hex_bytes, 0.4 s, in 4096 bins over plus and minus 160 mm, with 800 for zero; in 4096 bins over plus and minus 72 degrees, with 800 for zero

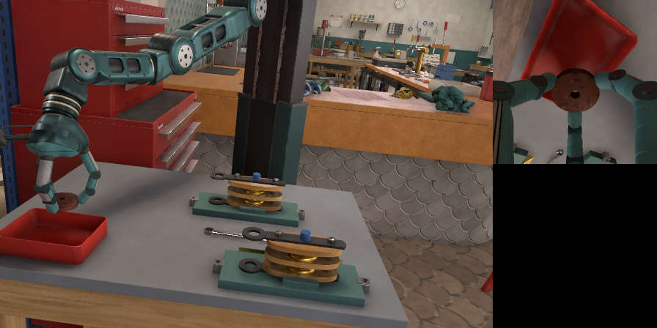R -313 334 676, 0 100 0, 7 0 100, 49, tips 0 -32 152, 29 17 152, -28 16 152. Base. Camera 1277, 3 33 94, 100 -10 0

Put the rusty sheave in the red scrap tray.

8047F89BD800800800C4F80080080080080080080D80D800800800800
